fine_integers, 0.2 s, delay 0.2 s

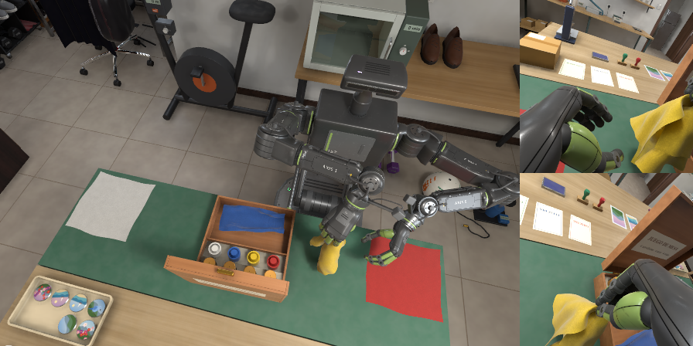R 485 -4 986, 1 0 -100, 88 -48 1, 0, tips 15 44 125, 21 55 127, 3 51 126, -13 47 121, -28 49 109. L 453 111 901, 23 -80 -55, -97 -25 -4, 40, tips 15 -19 124, 21 -74 126, 4 -75 125, -12 -75 122, -28 -77 109. Base. Camera 862 -153 1864, -53 -12 -84, -24 97 1
48502,-362,98609,26950,16069,119,0,1482,4398,12458,2123,5454,12676,278,5131,12578,-1299,4742,12140,-2804,4925,10878,45282,11070,90082,18540,-14660,10424,4011,1524,-1944,12436,2080,-7446,12565,407,-7464,12534,-1220,-7542,12172,-2764,-7700,10937,0,0,0

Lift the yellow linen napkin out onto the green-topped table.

48976,-395,98633,28399,13400,180,0,1928,7789,10660,1913,3137,11636,457,4123,12036,-1299,4736,12140,-2788,4913,10872,45813,10005,90677,19089,-13268,11077,4020,1547,-1975,12443,2156,-7404,12518,410,-7460,12458,-1223,-7524,12169,-2754,-7760,10941,3,7,0
